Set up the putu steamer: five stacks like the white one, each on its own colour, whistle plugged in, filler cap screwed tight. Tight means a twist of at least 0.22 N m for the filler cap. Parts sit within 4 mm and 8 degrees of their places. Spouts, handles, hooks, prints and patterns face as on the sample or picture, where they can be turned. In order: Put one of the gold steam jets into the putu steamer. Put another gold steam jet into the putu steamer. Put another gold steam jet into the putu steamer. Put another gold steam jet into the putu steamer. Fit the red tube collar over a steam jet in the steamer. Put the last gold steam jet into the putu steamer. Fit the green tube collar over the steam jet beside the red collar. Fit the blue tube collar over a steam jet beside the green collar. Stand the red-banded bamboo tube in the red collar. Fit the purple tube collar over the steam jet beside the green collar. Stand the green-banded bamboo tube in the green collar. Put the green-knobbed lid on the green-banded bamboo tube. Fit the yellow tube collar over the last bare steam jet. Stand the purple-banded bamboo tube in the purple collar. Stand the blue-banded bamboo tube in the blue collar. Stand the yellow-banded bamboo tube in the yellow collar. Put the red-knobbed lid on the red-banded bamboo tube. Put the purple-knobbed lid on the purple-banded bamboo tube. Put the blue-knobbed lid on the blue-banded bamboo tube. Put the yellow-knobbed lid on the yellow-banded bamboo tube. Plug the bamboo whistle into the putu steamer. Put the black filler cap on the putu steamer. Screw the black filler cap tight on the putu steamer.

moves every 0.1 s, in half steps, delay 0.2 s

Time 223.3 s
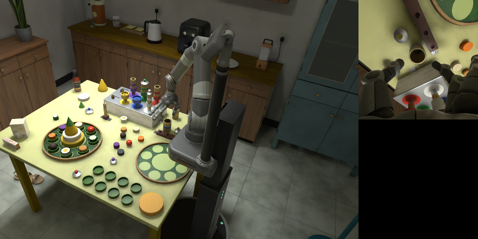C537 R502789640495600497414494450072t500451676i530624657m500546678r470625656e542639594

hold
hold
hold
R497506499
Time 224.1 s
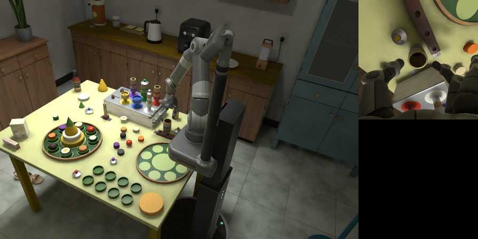C537 R502794639495600497414494449072t500451676i530624657m500546678r470625656e540643598

R500530500t500504500m500496500
R500522500t500505500m500495500
R502516499t500505500m500495500
Rt500505500m500495500
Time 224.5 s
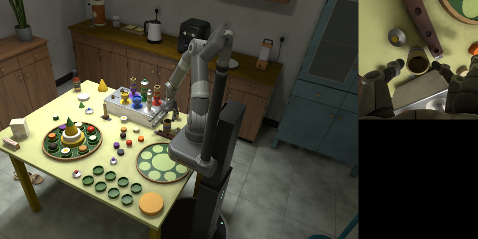C537 R502801639495600497414494449068t500453676i530624657m500544678r470625656e538647603

R500502500t500505500m500495500
Rt500505500m500495500
Rt500501500m500500501
Rt500503499i500499501m500495499r500498502
Rt500506499i500494505m500489498r500493506
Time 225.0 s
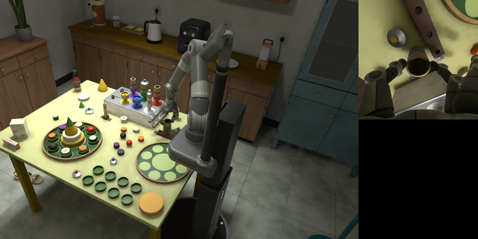C537 R502803640495600497414494450057t500459676i530624657m500539678r470625656e538648604

R499498498t500508499i500493506m500485497r500493506
R500486500t500508498i500492506m500487497r500492506
R500468500t500510498i500492506m500486497r500492506
R498446501i500492506r500492506
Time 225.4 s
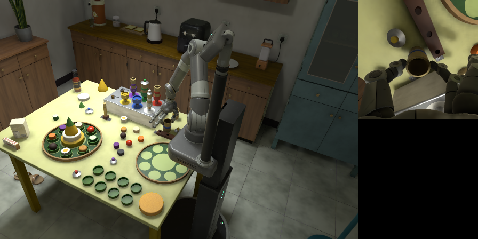C537 R502802639495600497414494449055t500459676i530619662m500537678r470619662e538648604

R496426502500502500500i500492505r500492505
R493408503500504500500i500492505r500492505
R490398507500504500500i500492505r500492505
R483396510500506500500i500492505r500492505
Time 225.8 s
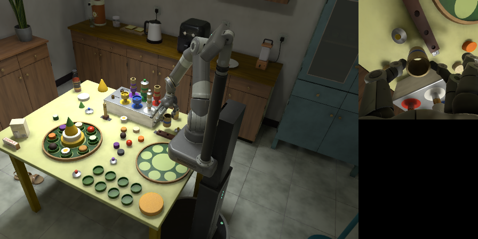C537 R501789640495600497413494450055t500459676i530609669m500537678r470609669e540641596

R477398512497510499500i500492504r500492505
R474400516497512499500i500493504r500494503
R469400518498514501500i500494503
R463402521498514501500
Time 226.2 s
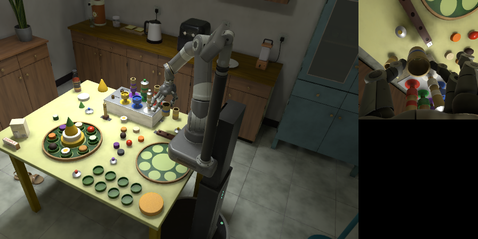C537 R497765642495600498411494456055t500459676i530599674m500537678r470600674e542633582

R458404523500516500500r500498501
R451410528500520500500
R447414532500524500500
R439422536498526501500
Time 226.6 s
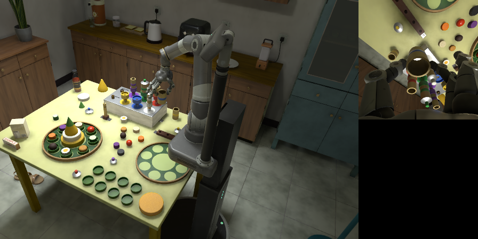C537 R489744647494600499406494467055t500459676i530595676m500537678r470597676e540629574

R432432539498528501500
R427450543500530500500
R425468544500532500500e469528553
R425490542500532500500e466534557
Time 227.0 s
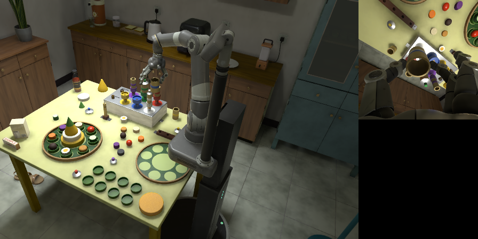C537 R475727655494600499401494487055t500460676i530595676m500537678r470596676e536631577

R429512542500530500500
R432536539502528499500
R434556538503528501500
R441574535501524502500
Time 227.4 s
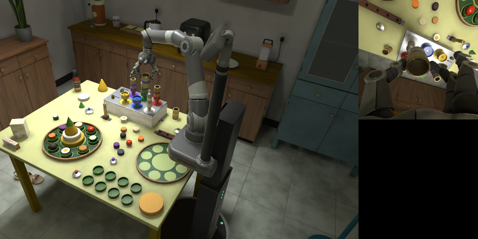C537 R458727665495600500401495512055t500460676i530595676m500537678r470596676e527639590

R450584531501520502500
R464584523503516501500
R475576513503510501500
R487556506503506503500
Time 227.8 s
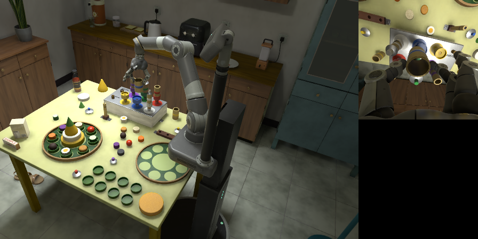C537 R446743672495600501405495530055t500460676i530595676m500537678r470596676e516650600

R495538502
R500518500
R500506500500500500500
hold
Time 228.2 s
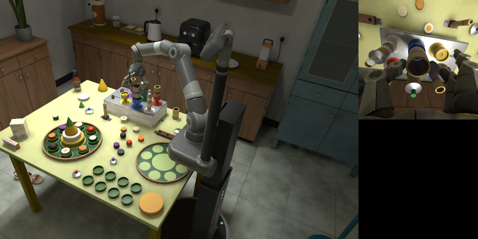C537 R443754673494600502406494533055t500459676i530595676m500537678r470596676e513655604

hold
R500508500
R500518500502500499500
R500518500
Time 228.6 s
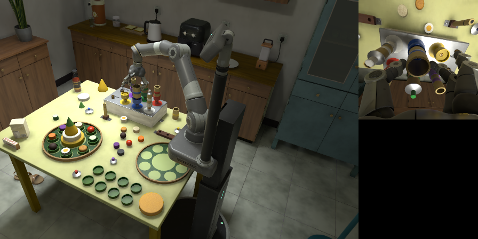C537 R443755674494600502406494534055t500460676i530595676m500537678r470596676e512655604

R500514500
R500512500
R500512500
R500514500
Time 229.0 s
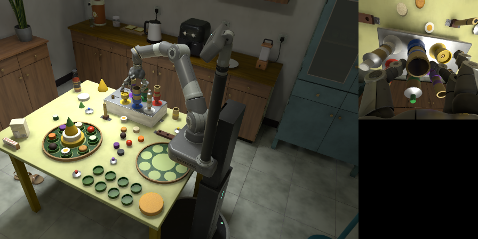C537 R443759673495600503406494534055t500459676i530595676m500537678r470596676e512656605

R502514499
R502508499
hold
hold
